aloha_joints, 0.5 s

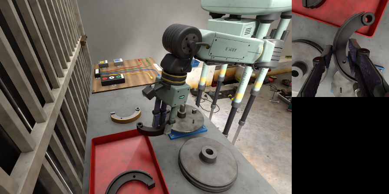R joints -62 108 82 72 76 94 -12, 803 236 98, 16 -1 -99, -2 -100 1, 31. Torso joints 577. Base. Camera 1026 495 427, -44 -70 -55, -83 55 -3
[-1.086, 1.887, 1.430, 1.263, 1.333, 1.634, -0.204, 0.26, 0.577, 0.000, 0.000, 0.000]

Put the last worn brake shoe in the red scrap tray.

[-0.765, 1.851, 1.555, 0.845, 1.420, 1.601, -0.296, 0.00, 0.577, 0.000, 0.000, 0.000]
